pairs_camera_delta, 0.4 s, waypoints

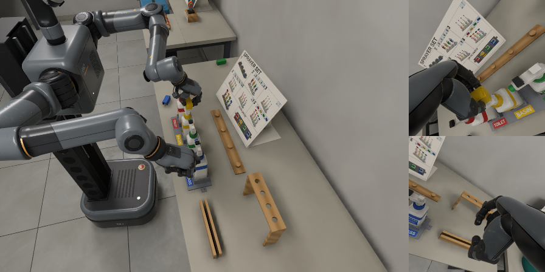R -67 105 743, -1 65 76, 100 -5 6, 11, tips 17 27 107, 26 65 109, 6 44 74, -13 40 67. L -67 -141 1059, -25 50 83, -92 15 -37, 20, tips 16 -29 123, 25 -65 124, 6 -65 124, -13 -42 56. Base. Camera 1720, 0 -65 -76

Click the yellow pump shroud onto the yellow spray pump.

R: position x=+1 y=+1 z=+1 rotation rx=+0.4 ry=-0.1 rz=+0.2 grip=+1 thumb thumb_x=+0 thumb_y=+0 thumb_z=+0 index index_x=-1 index_y=+0 index_z=+0 middle middle_x=+0 middle_y=+0 middle_z=+0 ring ring_x=+0 ring_y=+0 ring_z=+0 | L: position x=+0 y=+3 z=+3 rotation rx=+0.1 ry=-0.1 rz=-0.4 grip=-14 thumb thumb_x=+3 thumb_y=-27 thumb_z=-10 index index_x=-1 index_y=+15 index_z=-5 middle middle_x=+0 middle_y=+13 middle_z=-5 ring ring_x=+0 ring_y=+1 ring_z=+1 | base forward=+0 left=+0 turn_left=-0.1
